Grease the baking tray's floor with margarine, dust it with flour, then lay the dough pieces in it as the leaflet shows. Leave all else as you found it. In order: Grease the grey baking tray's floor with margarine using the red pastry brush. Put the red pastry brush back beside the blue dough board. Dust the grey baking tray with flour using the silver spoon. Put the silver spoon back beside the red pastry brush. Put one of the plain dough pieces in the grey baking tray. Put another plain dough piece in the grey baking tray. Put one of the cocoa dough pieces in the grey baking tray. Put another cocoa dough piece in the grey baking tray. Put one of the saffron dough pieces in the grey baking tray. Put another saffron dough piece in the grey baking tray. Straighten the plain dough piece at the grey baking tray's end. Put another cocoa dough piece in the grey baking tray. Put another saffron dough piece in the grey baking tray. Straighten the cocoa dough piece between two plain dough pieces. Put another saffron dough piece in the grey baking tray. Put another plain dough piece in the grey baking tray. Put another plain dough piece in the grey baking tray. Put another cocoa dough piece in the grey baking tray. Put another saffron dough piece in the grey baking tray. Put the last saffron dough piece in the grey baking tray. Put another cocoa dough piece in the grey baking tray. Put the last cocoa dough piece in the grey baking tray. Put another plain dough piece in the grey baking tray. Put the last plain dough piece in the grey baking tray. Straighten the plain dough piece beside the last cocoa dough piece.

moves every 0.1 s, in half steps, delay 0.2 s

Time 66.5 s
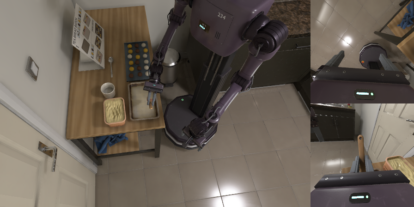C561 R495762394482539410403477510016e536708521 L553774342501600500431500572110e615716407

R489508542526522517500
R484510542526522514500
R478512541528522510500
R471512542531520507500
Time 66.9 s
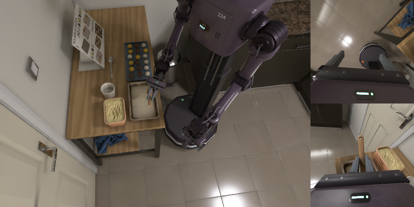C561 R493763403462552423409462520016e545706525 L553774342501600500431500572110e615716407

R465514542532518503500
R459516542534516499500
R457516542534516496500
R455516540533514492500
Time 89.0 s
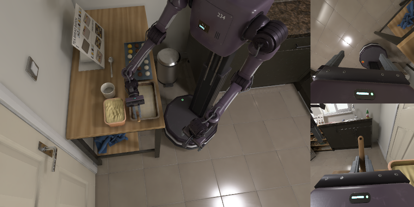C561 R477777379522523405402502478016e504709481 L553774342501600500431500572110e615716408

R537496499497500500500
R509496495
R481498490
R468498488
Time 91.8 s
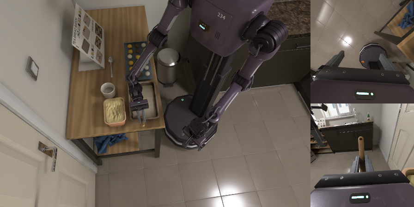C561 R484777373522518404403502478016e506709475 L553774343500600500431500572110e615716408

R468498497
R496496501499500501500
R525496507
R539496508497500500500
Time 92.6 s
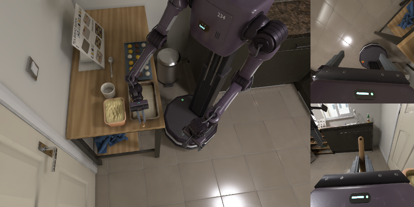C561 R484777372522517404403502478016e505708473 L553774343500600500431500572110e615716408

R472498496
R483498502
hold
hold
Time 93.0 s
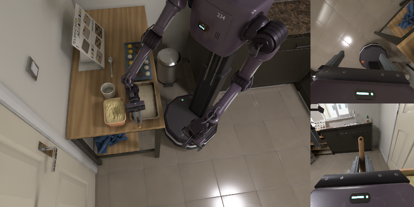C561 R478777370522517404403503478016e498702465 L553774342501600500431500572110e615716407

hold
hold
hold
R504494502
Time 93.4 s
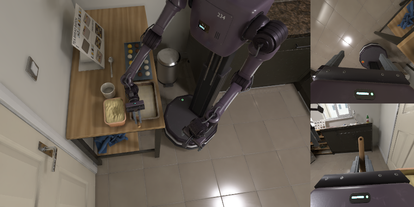C561 R478777371522517404403503478016e498702465 L553774342501600500431500572110e615716408

hold
R504494502
hold
hold
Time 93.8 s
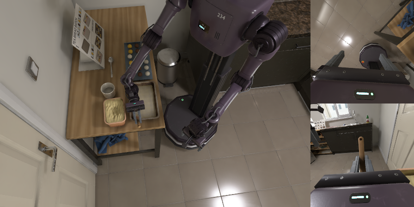C561 R478777371522517404403503478016e498702465 L553774342501600500431500572110e615716408

R510482505499500499500e517520531
R511468515e538540560
R506464524500500503500e547540568
R507462523501504507500e560536567
R506460522505510512500
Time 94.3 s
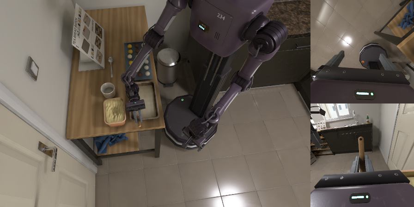C561 R479774372522517404403503478016e502707472 L553774342501600500431500572110e615716408

R502462523505512514500
R498472528506516519500
R498488537510520523500
R498498542513522526500
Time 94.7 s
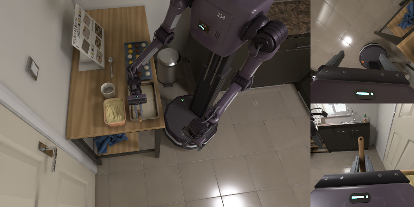C561 R480766377515522404401496483016e518714487 L553774342501600500431500572110e615716408

R496502544513522526500
R493506546517522525500
R492508548521522524500
R489510548524520521500
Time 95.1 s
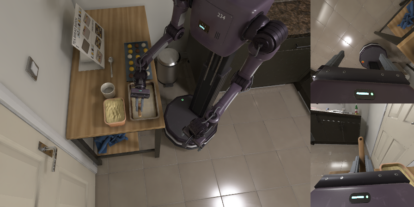C561 R479766386495532405402479498016e534715499 L553774342501600500431500572110e615716408

R486514547524518518500
R483514547527518516500e540492512
R483516550530516513500e535492509
R482516551532514512500
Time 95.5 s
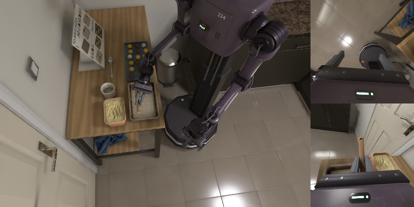C561 R476768397475546415408462507016e545713506 L553774342501600500431500572110e615716407

R480518553533514510500
R480520553534514507500
R479520554534514505500
R477518558535512503500
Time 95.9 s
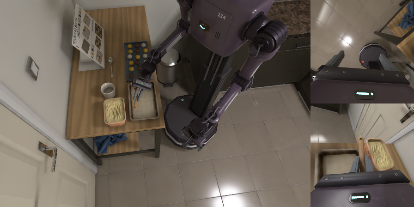C561 R472772408461562432412453507016e551712509 L553774342501600500431500572110e615716407

R477518561534512502500
R486512542523508501500
R496502517
R500498503503500500500
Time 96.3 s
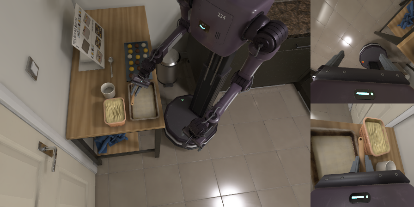C561 R466777421454576454414449502016e551711511 L553774342501600500431500572110e615716407

hold
hold
hold
R501498501
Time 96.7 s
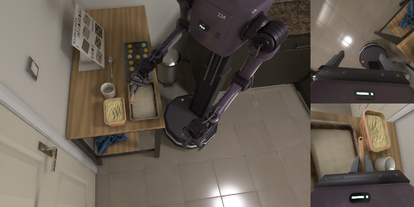C561 R466777423454578458414449501016e550711511 L553774342501600500431500572110e615716407

R501500501
R500500503
R499500501
hold
hold
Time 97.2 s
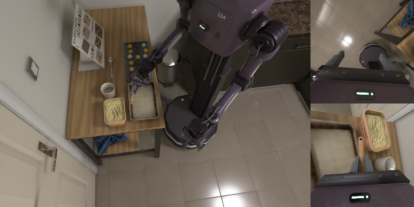C561 R465777423454578458414449501016e550711511 L553774342501600500431500572110e615716407

hold
R490506536516504499500
R475514574530510497500
R467514592534510493500e477500510
R461512600533508489500e477500507
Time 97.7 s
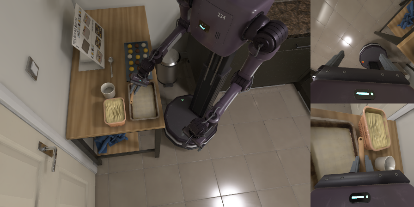C561 R464778426453580462414449499016e549711511 L553774342501600500431500572110e615716407

R459510604529504485500e480502502
R460506603526502482500e486506488
R459502601521500476500
R456498598514500471500
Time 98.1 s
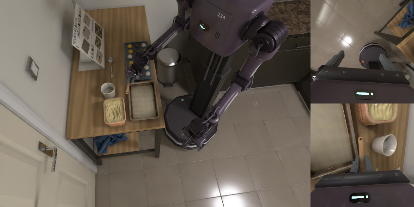C561 R456781447459590485410457493016e545711513 L553774342501600500431500572110e615716407

R458496597512498468500
R458498594509498465500
R461514586506498465500
R468530575503498470500
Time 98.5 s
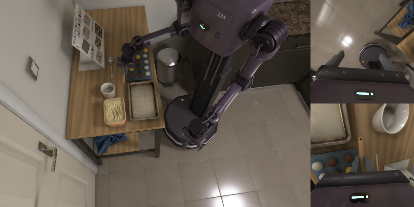C561 R446782469479598497403478488016e541715501 L553774342501600500431500572110e615716407

R480538547504498483500
R496540517
R503534503
R504526499
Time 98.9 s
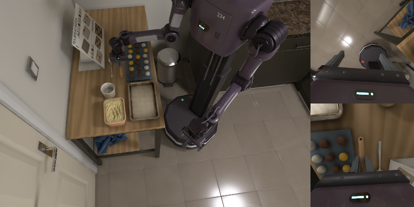C561 R439788484501600499401500486016e525715493 L552774342501600500431500572110e615716407

R501520499
R502526496
R502532493500500500504
R501526499
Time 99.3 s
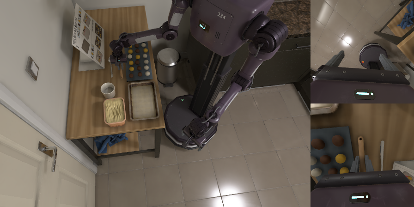C561 R439794486500600500401500486016e523714496 L553774343500600500431500572110e615716407

R503522500
R504522499
R503512500
hold
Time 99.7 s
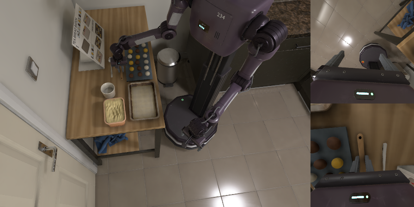C561 R439800485500600500401500486016e521714497 L552774342501600500431500572110e615716407

hold
hold
hold
hold
R503502500501500501520
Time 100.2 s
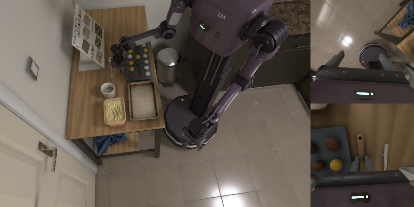C561 R439802485500600500401500486016e520714498 L553774342501600500431500572110e615716407

hold
hold
hold
hold
R501496501500500500500
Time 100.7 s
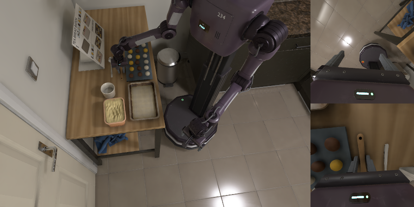C561 R439802484500600500401500486031e521714498 L553774342501600500431500572110e615716407

R503478500
R503446500
R491434502500498500504
R474440504
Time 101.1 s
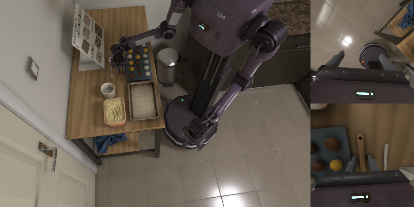C561 R439800485500600500401500486036e521714498 L553774342501600500431500572110e615716407

R454454509500496497500
R440466514501492499500
R438482512500492500500
R446500511499496501500e445480501
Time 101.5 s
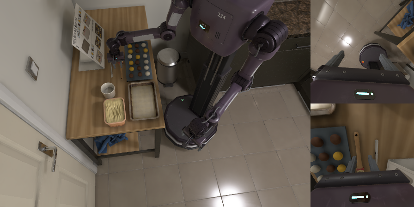C561 R433788486501600500401501484036e518714495 L553774342501600500431500572110e615716407

R463508509
hold
hold
R504496499
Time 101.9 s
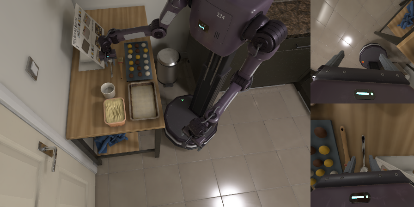C561 R421787488501600500402501480040e506710495 L552774342501600500431500572110e615716408

hold
hold
hold
hold
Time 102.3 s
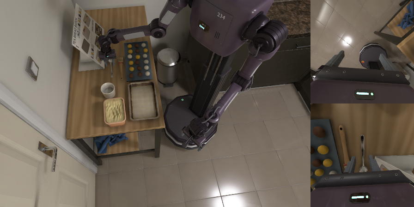C561 R421787488500600500402500480040e506710495 L553774342501600500431500572110e615716408

hold
R503538500500504500494
R503576503500508500500
R503570506
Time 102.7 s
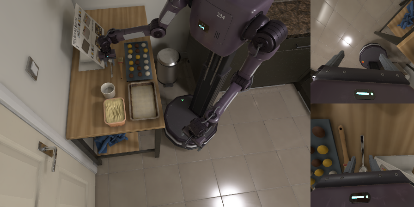C561 R421787488500600500402500480040e506710495 L553774342501600500431500572110e615716408

R501544504
R503520503
hold
hold
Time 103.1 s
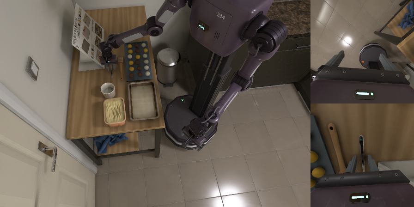C561 R421802489501600500401501484034e500706496 L552774342501600500431500572110e615716407

R503498500501502501466
hold
hold
hold
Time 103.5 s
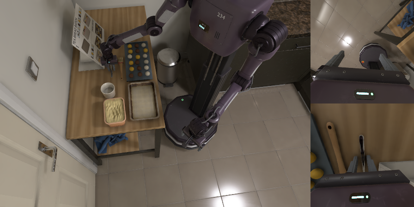C561 R421802489500600500401500484020e500706496 L553774342501600500431500572110e615716408

hold
hold
hold
R504498499
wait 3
R504468499
R504438496499500501500
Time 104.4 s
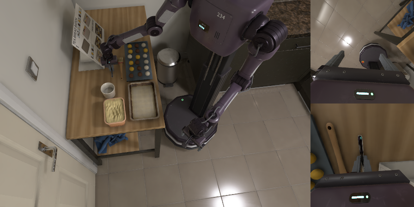C561 R421802489500600500401500484008e500707496 L553774342501600500431500572110e615716408

R504422478500506508500
R507420454501514516500
R507436432500520521500
R506458422499524525500
